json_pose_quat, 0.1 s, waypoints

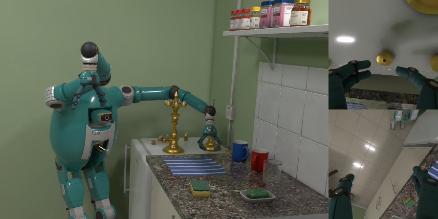R 510 -321 367, 0 0 -100, 0 100 0, 126, tips 0 -75 146, 12 74 147, -12 74 147. L 529 502 37, 27 -23 -94, 52 85 -6, 49, tips 0 34 131, 12 -32 132, -12 -33 132. Base. Camera 1890 -1204 633, -71 69 -17, 69 72 4
{"right": {"position": [0.510, -0.321, 0.367], "rotation": [0.001, 0.000, 1.000, 0.000], "gripper": 0.126, "thumb": [0.000, -0.075, 0.146], "index": [0.012, 0.074, 0.147], "middle": [-0.012, 0.074, 0.147]}, "left": {"position": [0.529, 0.502, 0.037], "rotation": [0.163, 0.263, 0.948, -0.076], "gripper": 0.049, "thumb": [0.000, 0.034, 0.131], "index": [0.012, -0.032, 0.132], "middle": [-0.012, -0.033, 0.132]}, "base": [0.000, 0.000, 0.000]}

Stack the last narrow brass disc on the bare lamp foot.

{"left": {"position": [0.529, 0.502, 0.013], "rotation": [0.164, 0.256, 0.950, -0.074], "thumb": [0.000, 0.033, 0.131]}}
